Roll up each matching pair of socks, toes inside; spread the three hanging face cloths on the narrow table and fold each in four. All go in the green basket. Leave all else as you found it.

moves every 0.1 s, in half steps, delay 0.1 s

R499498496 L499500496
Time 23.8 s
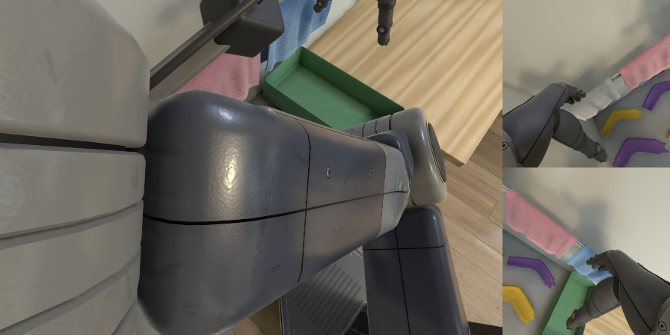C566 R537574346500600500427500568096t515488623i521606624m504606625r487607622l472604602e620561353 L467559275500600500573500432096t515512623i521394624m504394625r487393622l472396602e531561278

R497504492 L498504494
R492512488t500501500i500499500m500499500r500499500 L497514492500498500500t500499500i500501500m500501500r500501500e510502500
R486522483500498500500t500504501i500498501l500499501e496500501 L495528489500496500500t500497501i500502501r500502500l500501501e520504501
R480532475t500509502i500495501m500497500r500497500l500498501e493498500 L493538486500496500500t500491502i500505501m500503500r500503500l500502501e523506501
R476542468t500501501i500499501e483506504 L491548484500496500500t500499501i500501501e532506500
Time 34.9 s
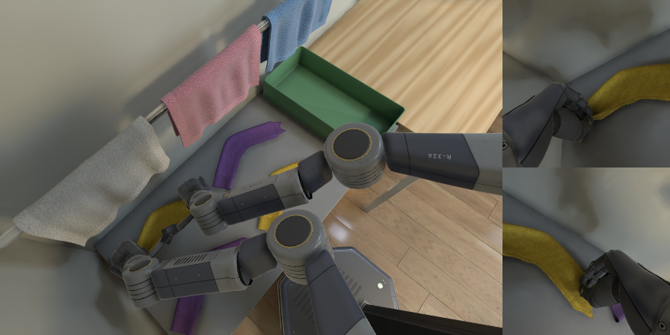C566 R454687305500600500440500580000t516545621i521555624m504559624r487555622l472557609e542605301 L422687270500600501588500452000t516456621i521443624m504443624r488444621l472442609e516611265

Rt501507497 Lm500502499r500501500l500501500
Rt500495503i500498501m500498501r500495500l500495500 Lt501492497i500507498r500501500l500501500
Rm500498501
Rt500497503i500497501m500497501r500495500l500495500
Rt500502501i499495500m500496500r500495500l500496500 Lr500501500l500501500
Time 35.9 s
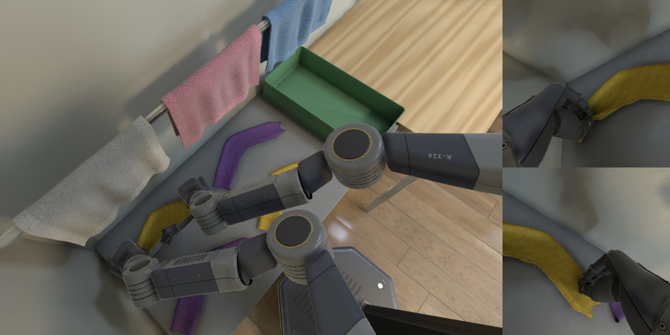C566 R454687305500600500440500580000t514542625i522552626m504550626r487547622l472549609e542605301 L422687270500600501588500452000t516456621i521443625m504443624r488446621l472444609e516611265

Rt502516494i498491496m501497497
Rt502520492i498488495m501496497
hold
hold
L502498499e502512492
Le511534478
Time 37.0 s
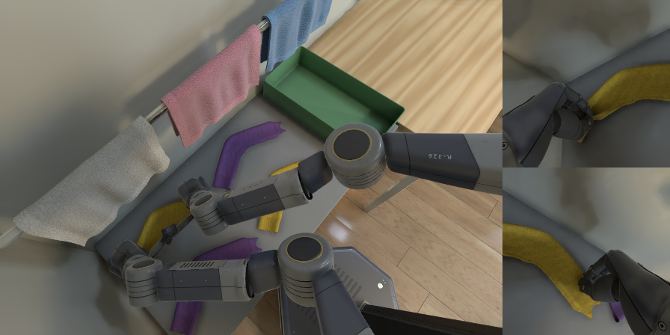C566 R454687305500600500440500580000t514545624i521552626m504550625r487547622l472549609e542604301 L422687270500600500588500452000t516456621i521443625m504444624r488446621l472444609e521626253

L502498499e498536455
Le496534455
Le493530454
Le491526455
Le490522456
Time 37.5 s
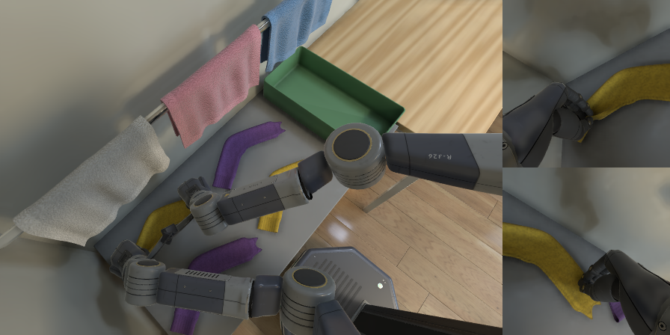C566 R454687305500600500440500580000t514545624i521552626m504550625r487547622l472549609e542604301 L422687270500600500588500452000t516456621i521443625m504444624r488446621l472444609e520635240

Le488520457
Le486516461
Le485512464
Le485510464
Le487508470
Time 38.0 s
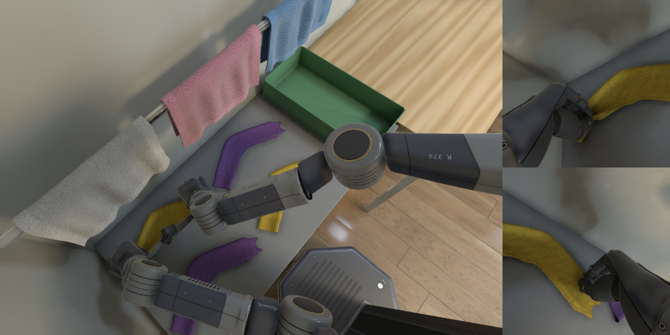C566 R454687305500600500440500580000t514545624i521552626m504550625r487547622l472549609e542604300 L422687270500600500588500452000t516456621i521443625m504444624r488446621l472444609e517640229

L503498501
hold
hold
hold
R503496498500502500500t503516494i499489496m500496498r500501500
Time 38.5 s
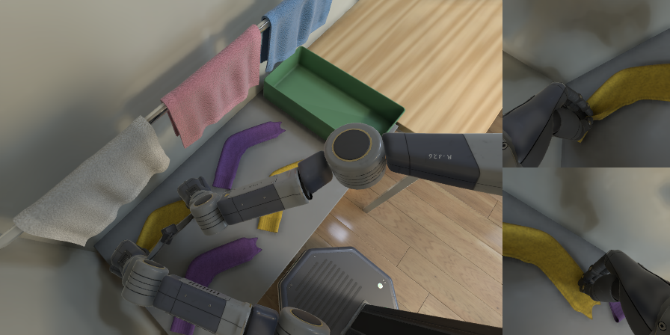C566 R454687305500600500440500580000t514545624i521552626m504550625r487547622l472549609e542604301 L422687270500600501588500452000t516456621i521443625m504444624r488446621l472444609e516640227

R505494497t502508497i499494498m500499499r500504500l500503500
R507492495501502502500t501493499i500507500m500508500r499514502l499509500
R507492495t501494500i500502499m500504500r500507500l501505500
R507494495500502500500t501487500i500506499m500511501r501508499l500512500
R505494497500502500500t500494501i500502500m500502501r501502499l500505500
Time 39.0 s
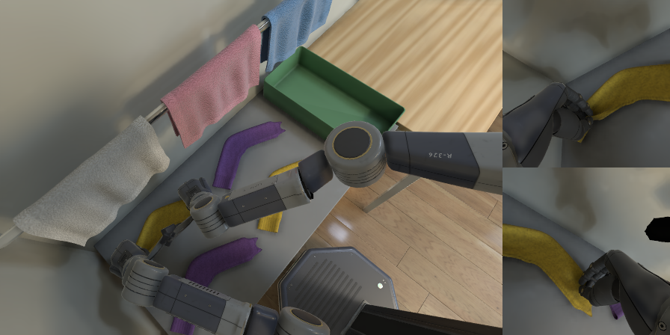C566 R455685304500600501442499581002t515539624i521556625m504557625r487556622l473557609e542604301 L422687270500600501588500452000t516456621i521443625m504444624r488446621l472444609e516640227

R505494497501502502500t500489500i500510500m500510500r500508499l499511500
Rt500497500i500504500m500502499r500504500l500503500
R504498499500502500500t500490500i500511500m500510500r500510500l500509500
R504498499500502500500t500497500i500503500m500502500r500504500l501502500
R503498498501502502500t500490500i500510500m500510500r500511500l500510500
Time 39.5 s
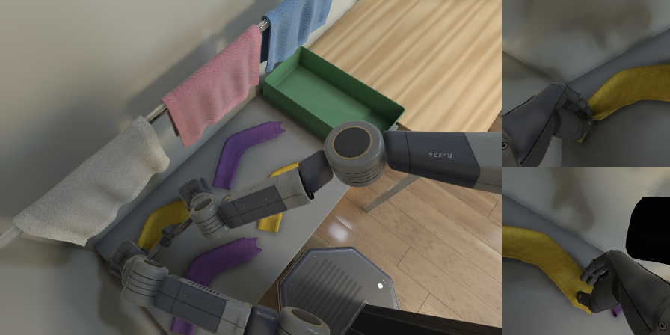C566 R455685304499600501443498582025t515527624i521567626m504567626r488567621l472569609e542604301 L422687270500600501588500452000t516456621i521443625m504444624r488446621l472444609e516640227

Rt500497500i500502500m500502500r500503500l500503500
R504498499t500490500i500509500m500509500r500510500l500510500
R503498501500502500500t500497500i500502500m500502500r500502500l500502500
R503498501t500491500i500509500m500509500r500509500l500509500
Rt500498500i500502500m500502500r500502500l500502500
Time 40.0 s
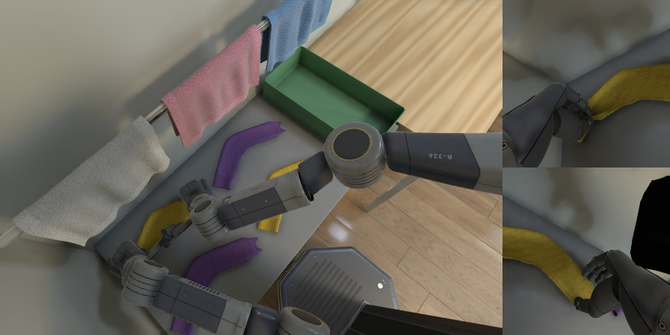C566 R455685304499600502444498583041t515519624i521575626m504575626r487576622l472577610e542604301 L422687270500600501588500452000t516456621i521443625m504444624r488446621l472444609e516640227

R504496499500502500500t500491500i500509500m500509500r500509500l500508500
Rt500498500i500502500m500502500r500502500l500502500
R503498501t500491500i500509500m500509500r500508500l501508500
R503498501501502502500t500498500i500502500m500502500r500502500l500502499
Rt500492500i500508500m500508500r500508500l500507499
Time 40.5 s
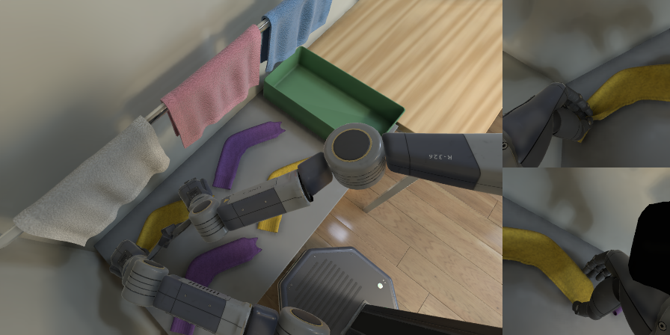C566 R455685304499600502445497584059t515510625i521584626m504584626r487585622l472587610e542604300 L422687270500600501588500452000t516456621i521443625m504444624r488446621l472444609e516640227

R504500499t500497500i500503500m500503500r500503500l500503499
R504504499t500494500i500506500m500506500r500506500
R504506499l501502499
R503510501t500496500i500503500m500503500r500503500l500503499
R503510501l500502499
